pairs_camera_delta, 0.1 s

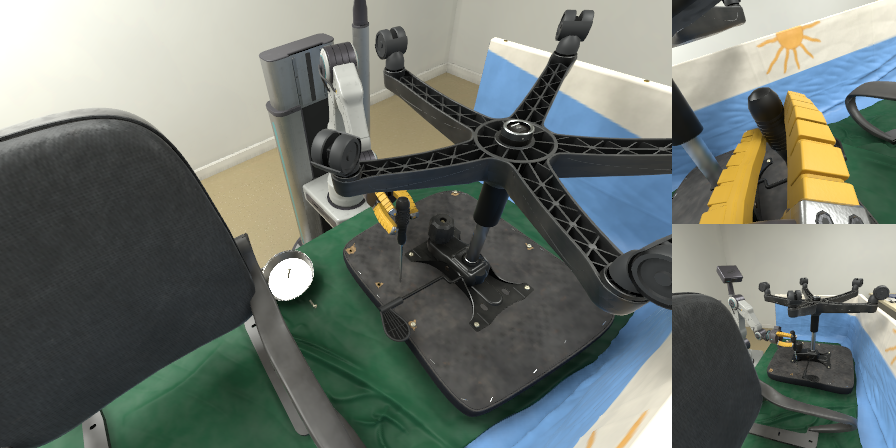R 137 -10 704, 26 63 -73, -95 29 -9, 39. Camera 1549, -9 -67 -74

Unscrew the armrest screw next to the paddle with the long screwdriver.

position x=+0 y=+1 z=+0 rotation rx=-0.1 ry=+0.1 rz=+0.0 grip=-10
